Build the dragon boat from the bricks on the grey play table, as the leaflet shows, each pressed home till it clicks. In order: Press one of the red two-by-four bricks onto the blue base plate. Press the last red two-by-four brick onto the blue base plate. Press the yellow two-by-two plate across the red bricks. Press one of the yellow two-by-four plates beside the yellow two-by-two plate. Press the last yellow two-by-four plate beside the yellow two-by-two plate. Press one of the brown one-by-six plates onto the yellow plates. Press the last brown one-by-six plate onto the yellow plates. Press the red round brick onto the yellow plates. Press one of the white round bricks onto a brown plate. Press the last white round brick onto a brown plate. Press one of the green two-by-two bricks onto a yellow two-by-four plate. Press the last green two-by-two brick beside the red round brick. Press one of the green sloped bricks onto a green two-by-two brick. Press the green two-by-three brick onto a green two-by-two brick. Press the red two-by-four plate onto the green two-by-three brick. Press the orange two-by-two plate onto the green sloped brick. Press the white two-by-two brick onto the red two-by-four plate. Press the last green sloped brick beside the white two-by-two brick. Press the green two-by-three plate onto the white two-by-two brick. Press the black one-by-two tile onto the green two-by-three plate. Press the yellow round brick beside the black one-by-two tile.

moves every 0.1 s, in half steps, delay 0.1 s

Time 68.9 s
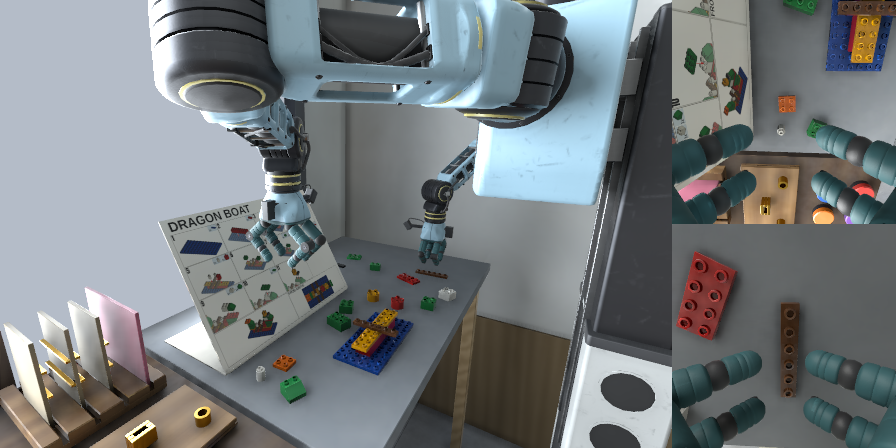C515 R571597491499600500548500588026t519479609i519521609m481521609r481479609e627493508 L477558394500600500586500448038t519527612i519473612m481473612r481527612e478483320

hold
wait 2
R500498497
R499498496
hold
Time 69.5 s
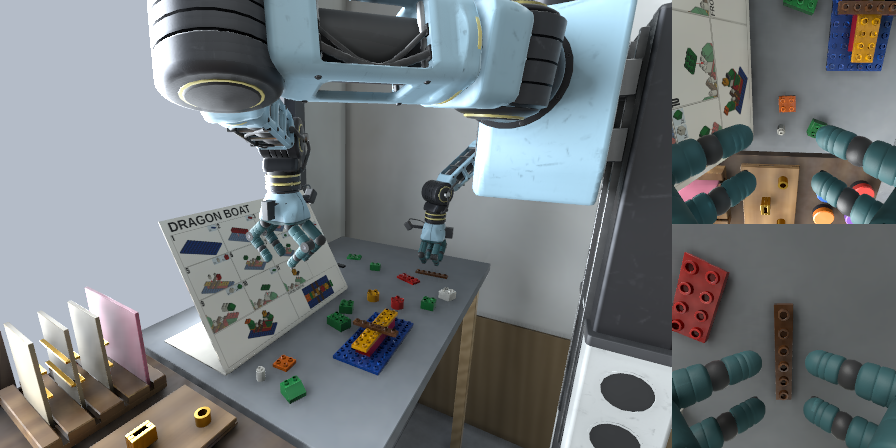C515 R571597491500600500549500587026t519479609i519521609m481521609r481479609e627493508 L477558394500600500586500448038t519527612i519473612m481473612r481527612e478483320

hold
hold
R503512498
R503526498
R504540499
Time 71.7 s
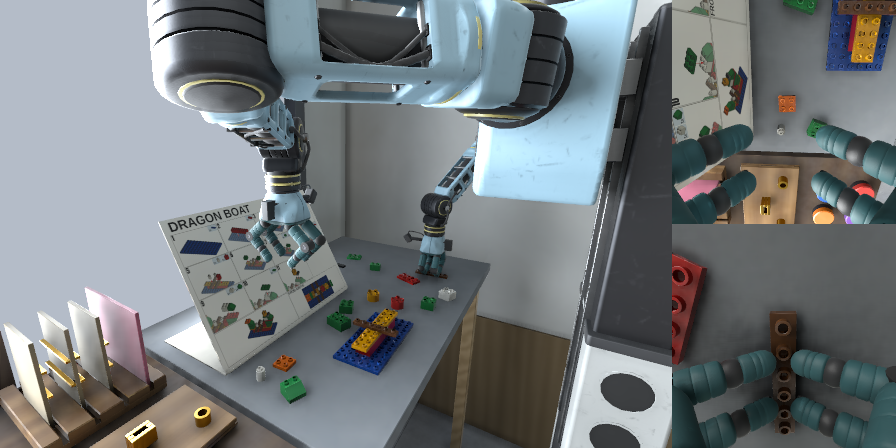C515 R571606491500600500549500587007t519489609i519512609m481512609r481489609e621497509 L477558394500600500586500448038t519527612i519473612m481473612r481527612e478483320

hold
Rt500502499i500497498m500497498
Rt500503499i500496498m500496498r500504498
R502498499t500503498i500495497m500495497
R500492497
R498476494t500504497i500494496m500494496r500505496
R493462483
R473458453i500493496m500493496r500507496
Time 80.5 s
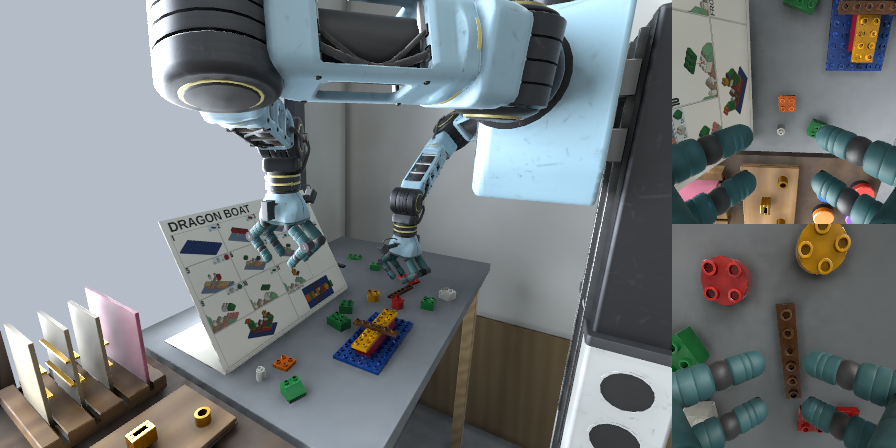C515 R543597460500600500438500578022t519481609i519519609m481519609r481481609e586500507 L477558394500600500586500448038t519527612i519473612m481473612r481527612e478483320

hold
hold
hold
R501512504501490502500t500498500i500502500m500502500r500498500
R499526508501482502500
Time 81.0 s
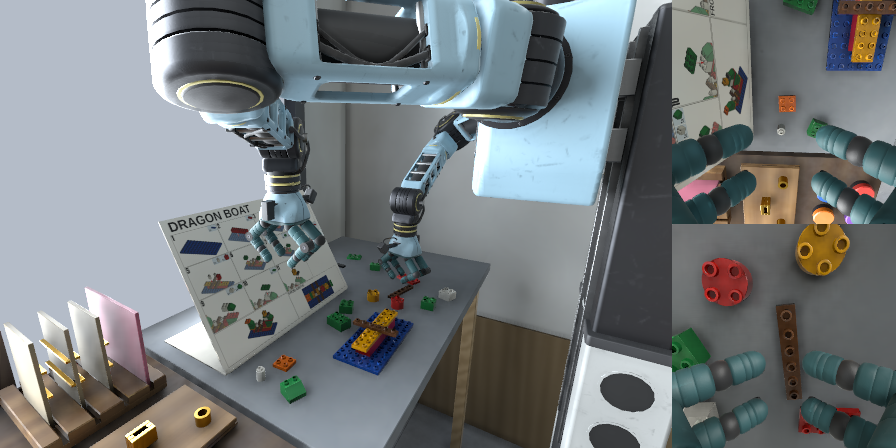C515 R543597460500600499438500578022t519481609i519519609m481519609r481481609e586500507 L477558394500600500586500448038t519527612i519473612m481473612r481527612e478483320

R499540508500482500500
R499544506500488500500
R501540504
R501532502
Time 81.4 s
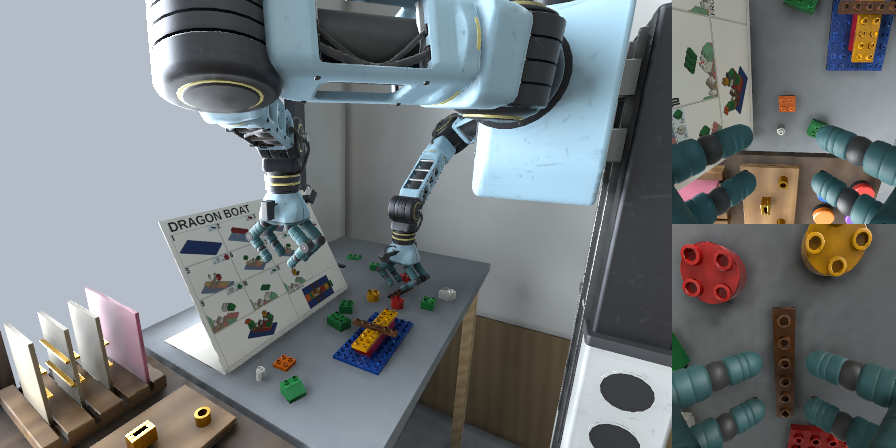C515 R543603461500600500431500573025t519479609i519521609m481521609r481479609e585502506 L477558394500600500586500448038t519527612i519473612m481473612r481527612e478483320

hold
R502508499
hold
hold
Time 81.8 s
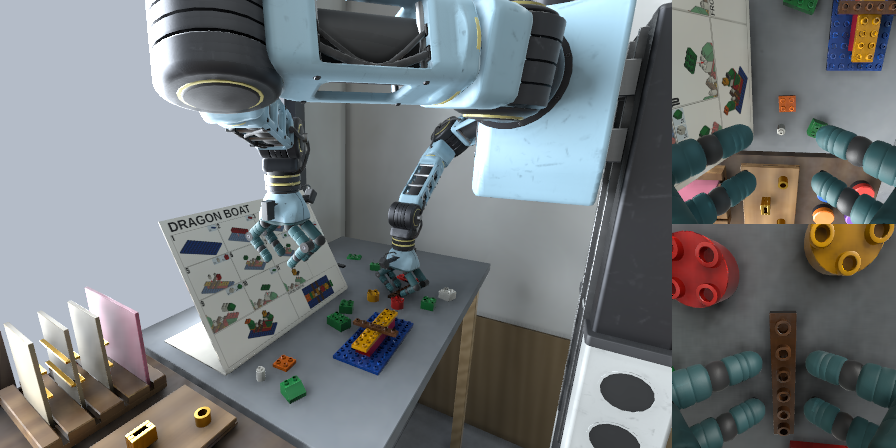C515 R543607462500600500431500572025t519479609i519521609m481521609r481479609e584504505 L477558394500600500586500448038t519527612i519473612m481473612r481527612e478483320

hold
Rt500505500i500495500m500495500r500505500
hold
Rt500505500m500495500r500505500
Rt500505500i500495500m500495500r500505500
Rt500505500i500495500m500495500r500505500
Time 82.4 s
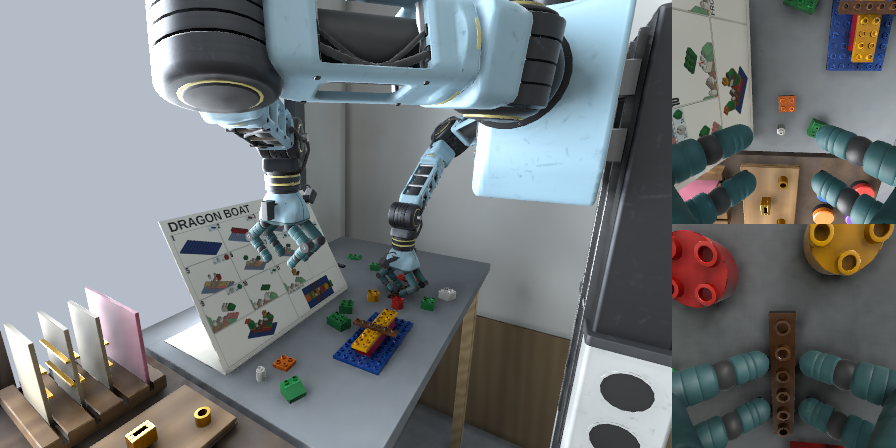C515 R543607462500600500431500572017t519484609i519517609m481517609r481483609e584504505 L477558394500600500586500448038t519527612i519473612m481473612r481527612e478483320

Rt500505500m500495500r500505500
Rt500505500i500495500m500495500r500505500
Rt500500499i500499499m500499499r500501499
Rt500501498i500496497m500496497r500503497
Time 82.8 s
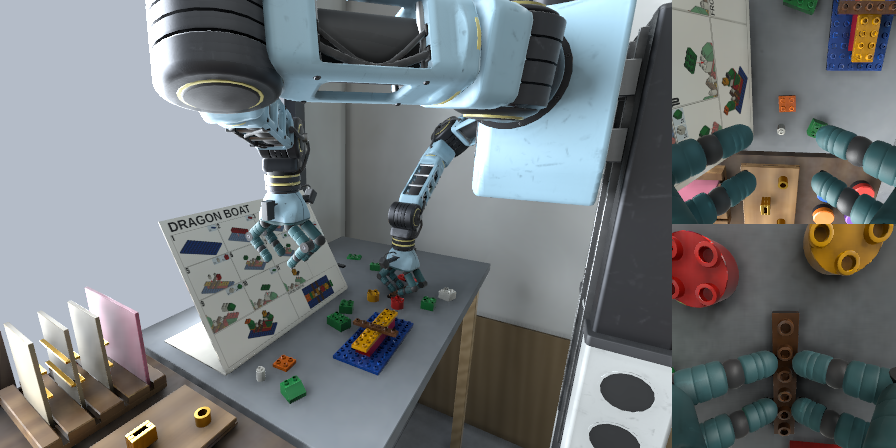C515 R543607462500600500431500572008t519489609i519513609m481512609r481488609e584504505 L477558394500600500586500448038t519527612i519473612m481473612r481527612e478483320

hold
Rt500502499m500496498r500504498
Ri500497499
R502498499t500503499i500496498r500504498
R502496499i500495498m500496498r500505498
R502482499t500504498i500495497m500495497r500505497
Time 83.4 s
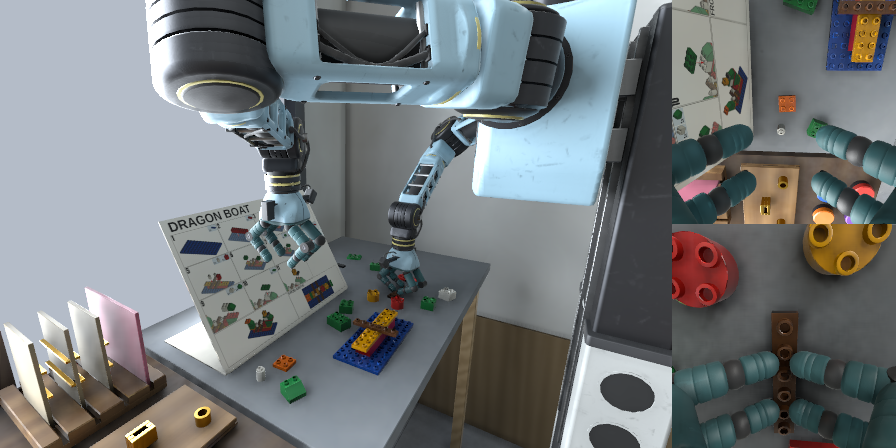C515 R543606462500600500431500572006t519489608i519511608m481511608r481489608e584504505 L477558394500600500586500448038t519527612i519473612m481473612r481527612e478483320

R501464494500502500500r500505497
R492446476500516500500i500494496m500494496
R479436444500542500500
R465442407500568500500
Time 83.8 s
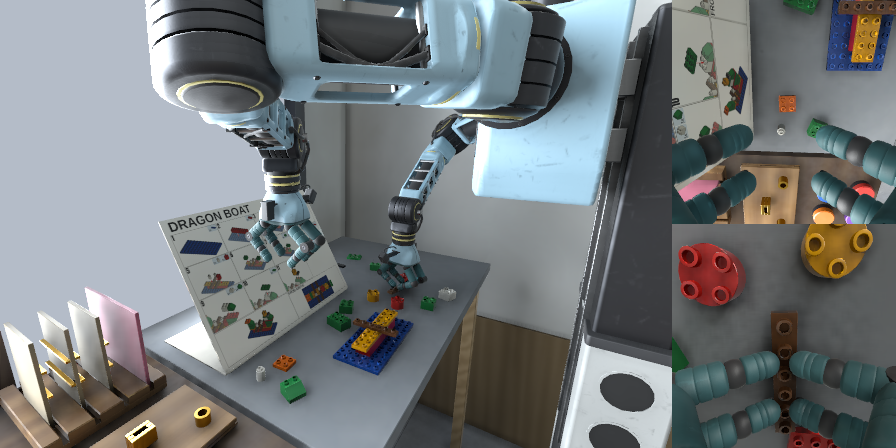C515 R542602461500600500433500574005t519490608i519511608m481511608r481490608e585502506 L477558394500600500586500448038t519527612i519473612m481473612r481527612e478483320

R454458378500590500500e422534453
R447476361500602500500
R445484355500608500500t500504497i500493495m500493496r500506496
R445486355498610501500
